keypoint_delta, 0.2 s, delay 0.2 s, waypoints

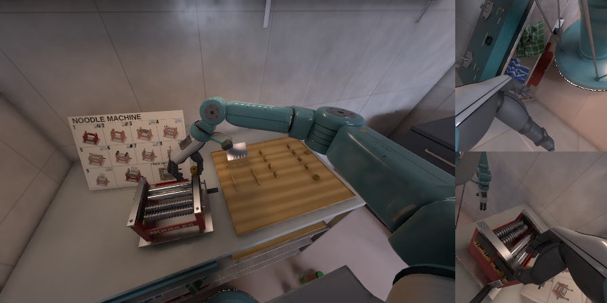R -125 389 308, -1 100 0, -93 -1 -37, 42, tips 22 16 125, 24 73 126, 6 73 125. L -308 750 -227, -14 89 -44, 6 -43 -90, 96, tips 15 12 123, 21 -106 124, 4 -106 125. Base. Head -17 43. Camera 1360, 0 69 73, 100 0 0

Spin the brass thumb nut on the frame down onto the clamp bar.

R485500493492500502506500495t493504499i500500500m500501500 L500499499499503502501501503t500500500 B500500500 E503499
